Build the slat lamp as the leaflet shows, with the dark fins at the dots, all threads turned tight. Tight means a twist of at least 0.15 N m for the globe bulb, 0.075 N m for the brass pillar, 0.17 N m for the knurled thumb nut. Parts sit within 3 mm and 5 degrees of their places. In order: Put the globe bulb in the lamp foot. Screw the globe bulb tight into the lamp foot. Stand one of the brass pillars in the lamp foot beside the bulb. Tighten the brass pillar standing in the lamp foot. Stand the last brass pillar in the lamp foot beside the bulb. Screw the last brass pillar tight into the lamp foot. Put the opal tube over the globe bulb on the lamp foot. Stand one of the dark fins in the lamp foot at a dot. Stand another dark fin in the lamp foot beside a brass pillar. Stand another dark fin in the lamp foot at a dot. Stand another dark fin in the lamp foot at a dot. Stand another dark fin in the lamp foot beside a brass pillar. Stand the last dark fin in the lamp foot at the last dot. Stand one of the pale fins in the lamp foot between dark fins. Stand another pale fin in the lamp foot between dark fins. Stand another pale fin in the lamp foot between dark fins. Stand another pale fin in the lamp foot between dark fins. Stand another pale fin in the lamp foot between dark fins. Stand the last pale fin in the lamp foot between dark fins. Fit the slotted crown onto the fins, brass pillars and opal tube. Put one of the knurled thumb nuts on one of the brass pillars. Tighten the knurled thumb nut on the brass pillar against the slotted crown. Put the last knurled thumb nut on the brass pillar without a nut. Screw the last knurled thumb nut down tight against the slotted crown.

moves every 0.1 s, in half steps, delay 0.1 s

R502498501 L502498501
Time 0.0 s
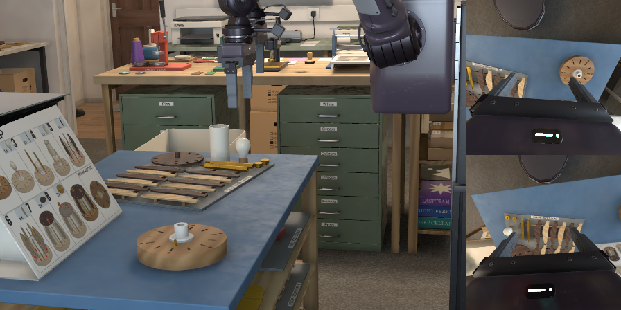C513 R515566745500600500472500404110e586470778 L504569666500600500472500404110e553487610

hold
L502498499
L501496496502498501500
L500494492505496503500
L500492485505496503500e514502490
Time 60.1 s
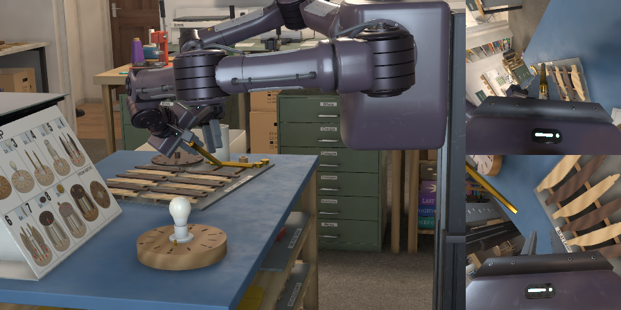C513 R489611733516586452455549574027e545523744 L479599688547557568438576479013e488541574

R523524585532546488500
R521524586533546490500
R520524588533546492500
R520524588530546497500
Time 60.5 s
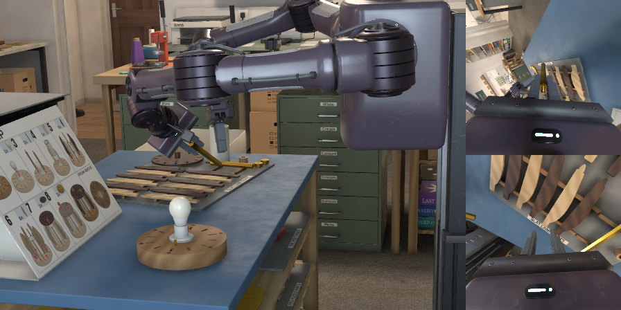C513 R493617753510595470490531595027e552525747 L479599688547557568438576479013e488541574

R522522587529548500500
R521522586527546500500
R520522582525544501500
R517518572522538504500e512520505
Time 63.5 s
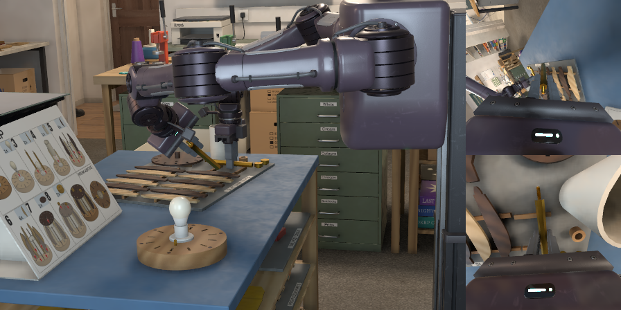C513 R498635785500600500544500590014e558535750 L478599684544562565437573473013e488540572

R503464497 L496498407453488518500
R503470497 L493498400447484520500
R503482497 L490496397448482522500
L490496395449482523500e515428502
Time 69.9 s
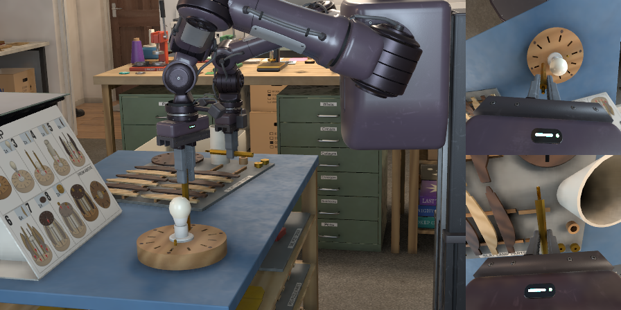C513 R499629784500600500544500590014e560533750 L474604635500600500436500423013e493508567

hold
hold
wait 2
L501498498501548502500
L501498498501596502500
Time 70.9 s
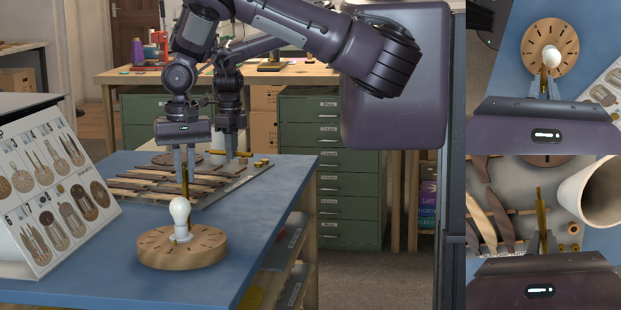C513 R499629784500600500544500590014e560533750 L474604635500600500400500493013e496503569

L502500499501612502500e518472524
L502500499500614500500
L504502499500614500500
L504502499501614502500e521476527
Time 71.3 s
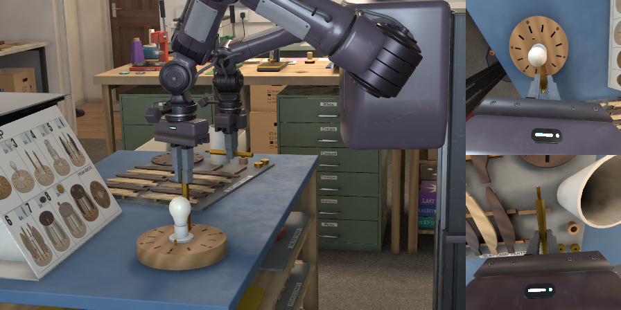C513 R499629784500600500544500590014e560533750 L473604635500600500430500571013e499496573

L504502501501614502500e514486521
L506502500501612502500e503500512
L506502498501614502500e498506507
L506502498501614502500e498504507
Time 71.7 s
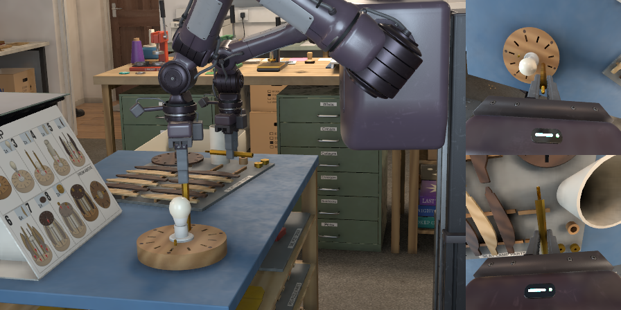C513 R499629785500600500544500590014e560533750 L473604636500600500510500600013e503493576

L506502498501614502500e496506507
L506502498500612500500e495506506
L507502496500612500500e500502508
L507502496500614500500e500502508
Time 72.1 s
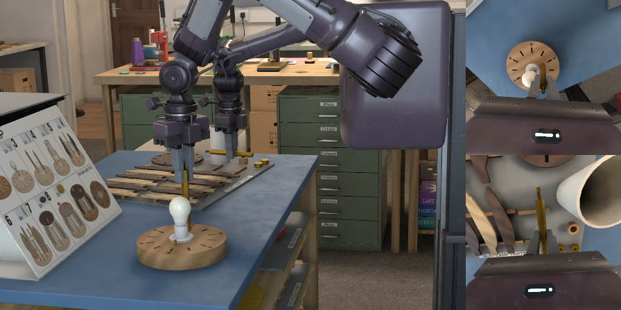C513 R499629785500600500544500590014e560533750 L473604636500600500583500556013e503493576

L507502496500614500500e497504505
L505502496500612500500e495508504
L505502494500612500500e500504506
L505502494500612500500e500502506
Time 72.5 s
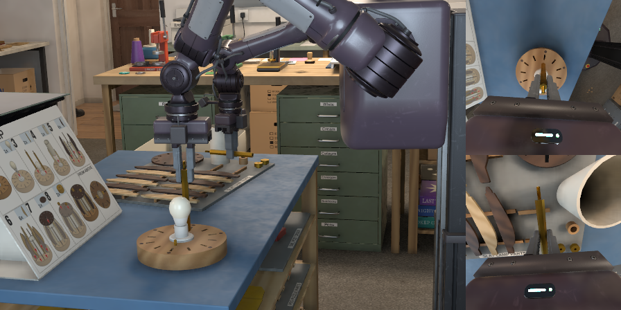C513 R499629785500600500544500590014e560533750 L474604636500600500596500473013e503492576

L505502494501614502500e497504505
L505502494500606500510
L503502495500564500509e503500510
L503502495501522502500
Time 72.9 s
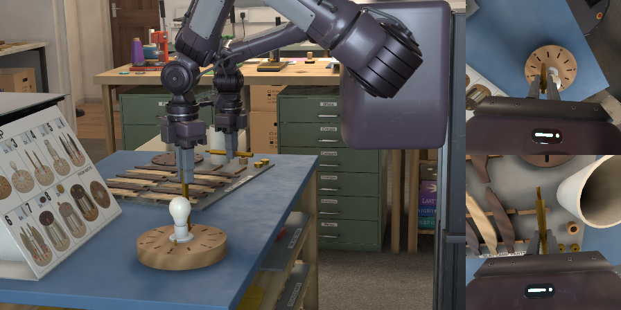C513 R499629785500600500544500590014e560533750 L474604636500600500543500410013e504491577

hold
L501502498500498500500
hold
hold
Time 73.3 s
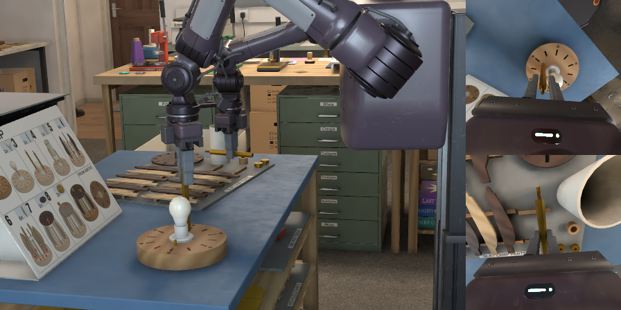C513 R499629785500600500544500590014e560533750 L474604636500600500534500406022e504491577

hold
L503498497500452500500
L501498496500402500500
L499498496500388500500
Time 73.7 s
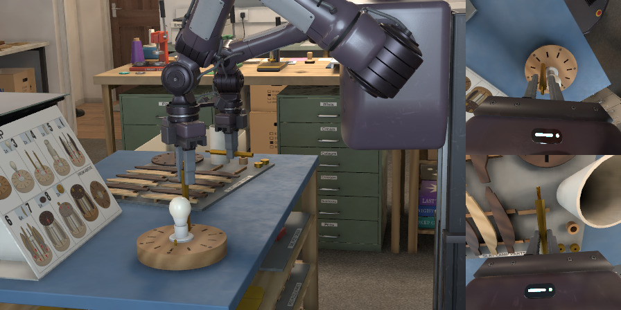C513 R499629785500600500544500590014e560533750 L474604636500600500557500418022e503492576

L499498496501388502500
L501498498501386502500
L503498497502386499500
L503498497502388499500
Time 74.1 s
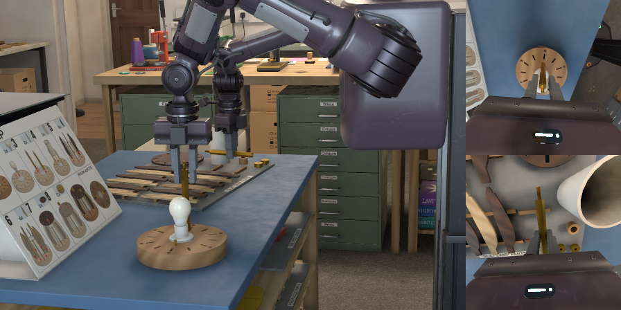C513 R499629785500600500544500590014e560533750 L474604636500600500600500491022e498499572

L501500498500388500500e486526496
L501500498500386500500
L501498498500386500500
L503498497500388500500
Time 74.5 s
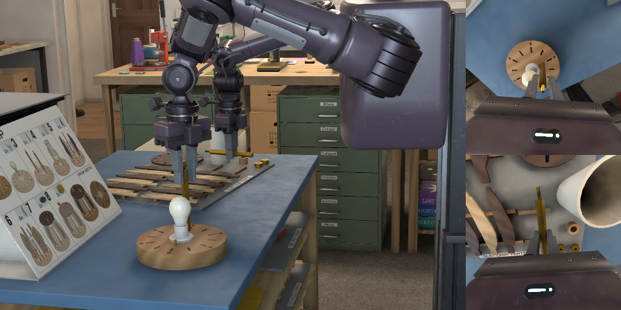C513 R499629785500600500544500590014e560533750 L474604636500600500571500571022e494505568

L503500495500388500500
L501500498500386500500e495512504
L501500498502386499500e500502506
L503498497500388500500e502496508
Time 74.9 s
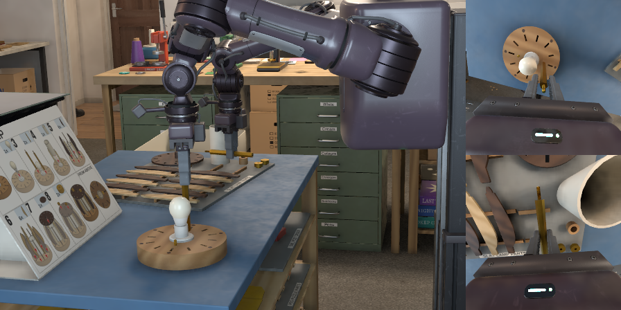C513 R499629784500600500544500590014e560533750 L474604635500600500491500600022e492511567

L503498497500388500500e498506507
L502498499500386500500e500500506
L501500498502386499500e500500506
L501498498500388500500e500500506
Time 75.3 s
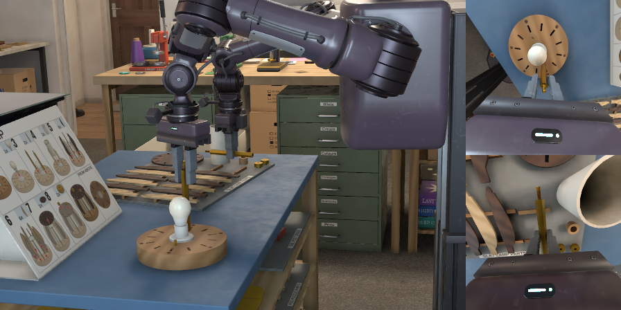C513 R499629785500600500544500590014e560533750 L474604635500600500418500558022e492510567

L503498497500386500500e498506507
L503498497500386500500e499504504
L503500497502386499500e502498506
L501498498502388499500e500500506
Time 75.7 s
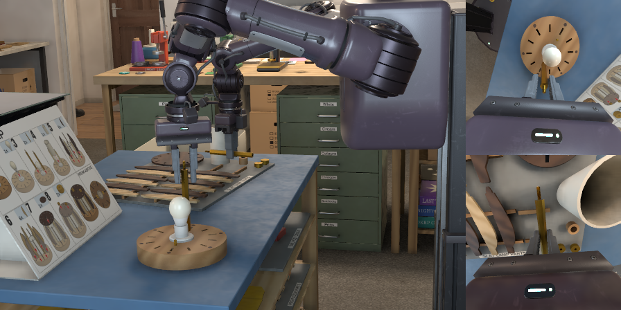C513 R499629785500600500544500590014e560533750 L474604635500600500403500474022e492511567

L503498497500396500487
L503500497500436500500
L501500498502478499500
hold
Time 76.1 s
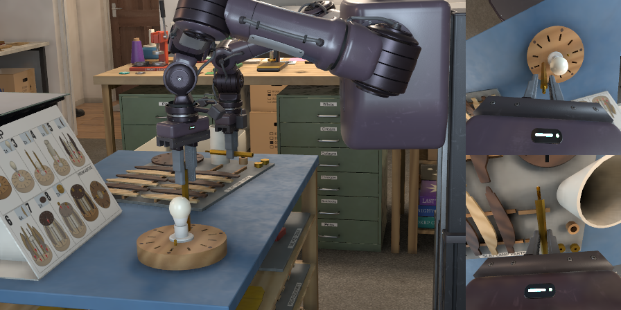C513 R499629785500600500544500590014e560533750 L474604636500600500436500423022e492512566

L503498497500500500500
L503498497
hold
L503498497500500500495
L503498497500500500504
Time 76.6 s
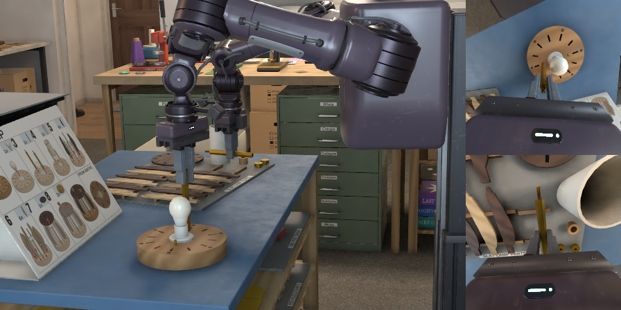C513 R499629785500600500544500590014e560533750 L474604635500600500436500423013e491513566

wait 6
L503498497500550500500e506486513
L503498497500598500500
L503498497500612500500
L503498497498612501500e512470519
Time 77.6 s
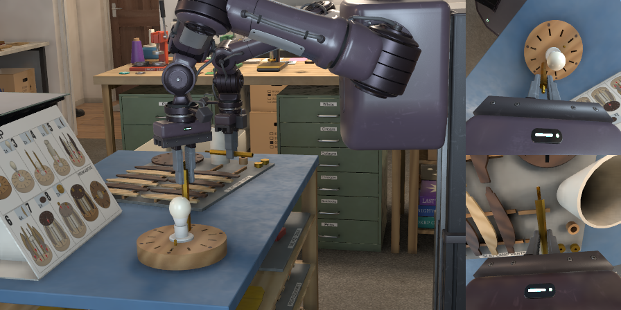C513 R499629785500600500544500590014e560533750 L474604635500600501408500461013e493510566

L504498499498612501500
L504498499500614500500
L506498498501614502500e516470520
L506498498501614502500
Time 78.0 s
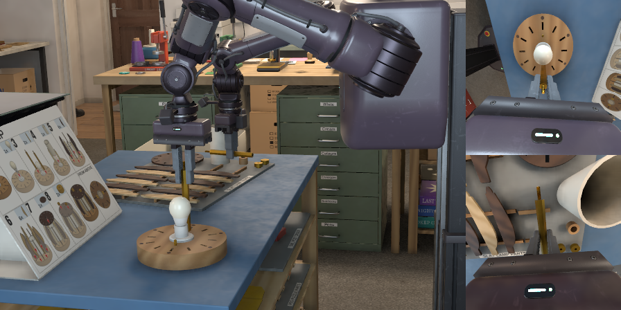C513 R499629784500600500544500590014e560533750 L474604635500600500411500545013e495504569

L506498498500614500500
L505498496500614500500e520472525
L505498496501614502500
L505498496501612502500
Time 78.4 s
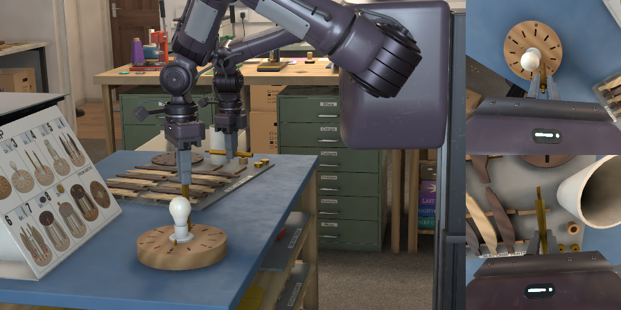C513 R499629785500600500544500590014e560533750 L474604635500600500478500598013e499497573

L505498496501612502500e514486519
L505498496500614500500e503498512
L505498496500614500500e500500508
L505498496500614500500e500502508
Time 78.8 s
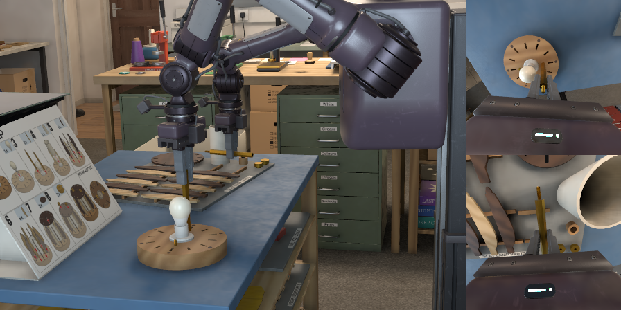C513 R499629785500600500544500590014e560533750 L474604636500600500560500580013e502493576

L505498496500612500500e499504504
L505498494500612500500e500502506
L505498494500614500500e500502506
L505498494500614500500e497504505
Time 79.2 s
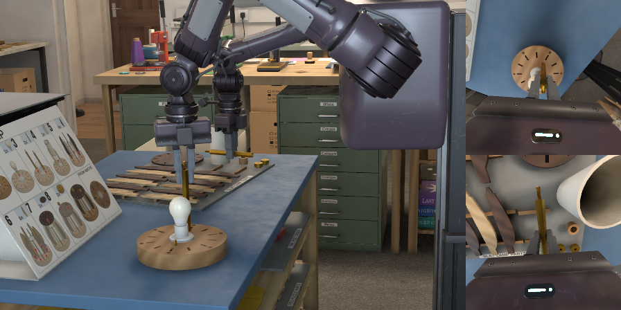C513 R499629785500600500544500590014e560533750 L474604636500600500600500505013e503492576

L503498495500612500500e497506503
L503498495500612500500e500502506
L503498495500612500500e500500508
L503498495500606500510
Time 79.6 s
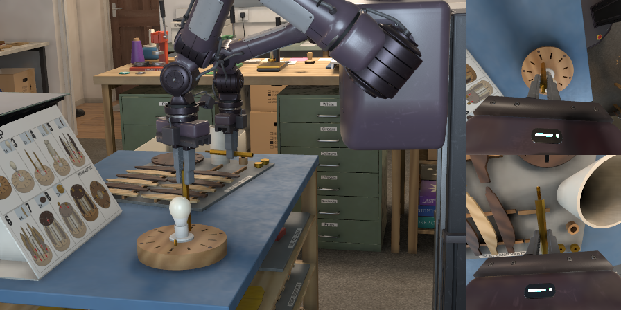C513 R499629785500600500544500590014e560533750 L474604636500600500568500427013e503492576

L503498495500566500509
L503498495500522500500
hold
L501498498
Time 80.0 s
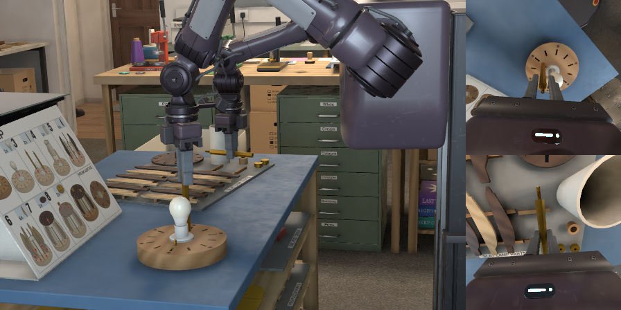C513 R499629785500600500544500590014e560533750 L474604635500600500534500406023e504490578

hold
hold
hold
hold
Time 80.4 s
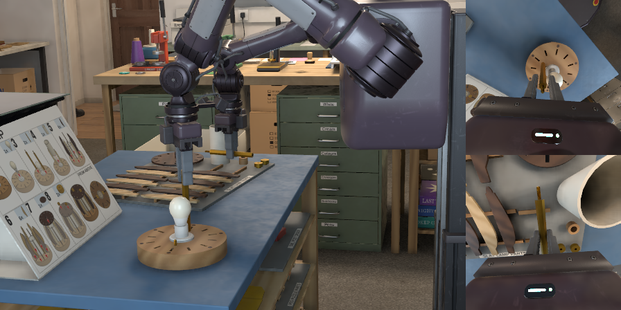C513 R499629785500600500544500590014e560533750 L474604635500600500534500406022e504490578

L503498497500452500500
L503498497500402500500
L501500496500388500500
L501500496501388502500
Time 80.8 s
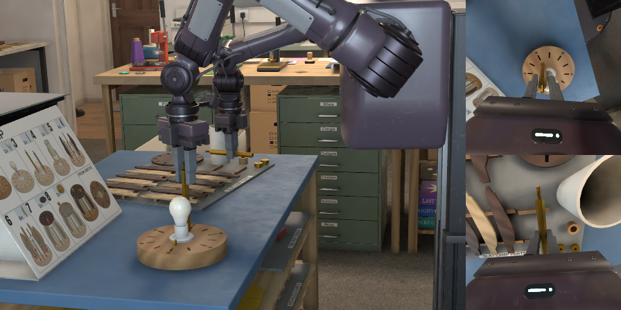C513 R499629785500600500544500590014e560533750 L474604635500600500573500432022e502493575

L501498498501386502500
L501498498500386500500
L502500499502388499500
L503500497502388499500e485530492
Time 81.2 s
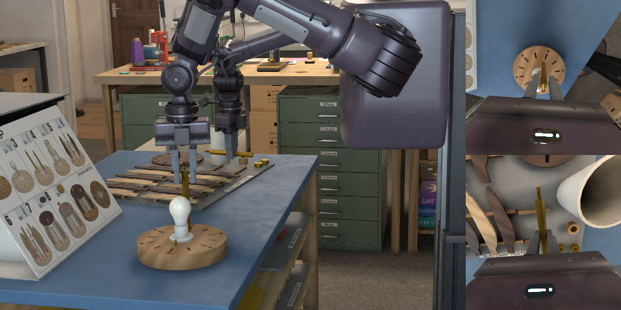C513 R499629785500600500544500590014e560533750 L474604635500600500599500513022e497500571

L501498498500386500500
L501498498500386500500
L503500497500388500500
L503498497500388500500
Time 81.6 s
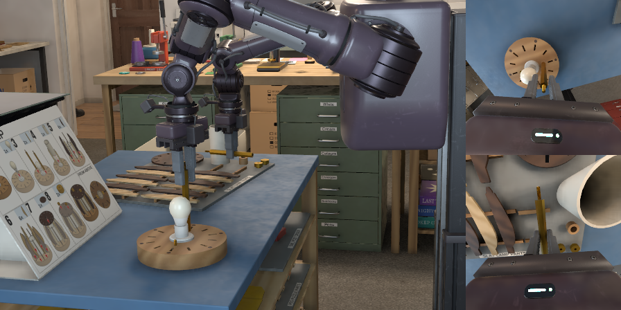C513 R499629785500600500544500590014e560533750 L474604635500600500554500584022e494507568

L503498497500386500500e490524503
L501498498500386500500e498504507
L501498498500388500500e501498510
L504498499500388500500e500500508
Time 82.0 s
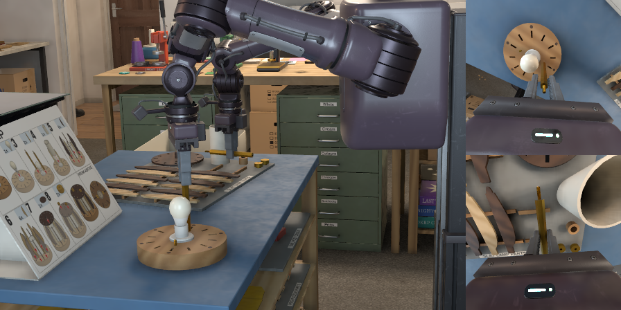C513 R499629785500600500544500590014e560533750 L474604635500600500470500595022e492511566

L503500497500386500500e500502506
L501500498500386500500e499502504
L501498498500388500500e500500506
L503498497500388500500e499504504
